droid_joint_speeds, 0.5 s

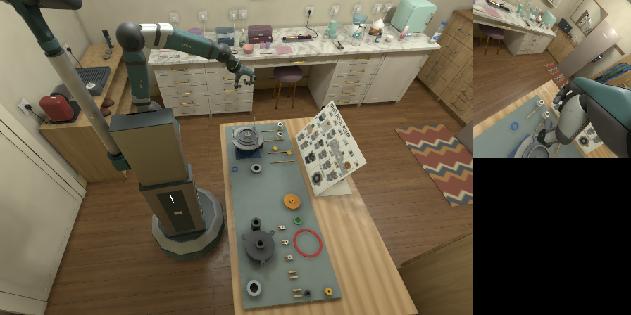R joints 81 -1 117 27 0, 152 -472 1215, 0 0 -100, 16 -99 0, 23, tips 16 20 107, 16 73 108, 6 44 74. Torso joints 720. Base. Camera -845 -229 1921, 61 -12 -78, -20 -98 0

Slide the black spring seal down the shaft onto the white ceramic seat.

[0.00, 0.00, 0.00, 0.00, 0.00, 0.76, 0.000, 0.000, 0.000, 0.000, 0.000, 0.000, 0.000, 0.000, 0.000, 0.000, -0.026, 0.000, 0.002]
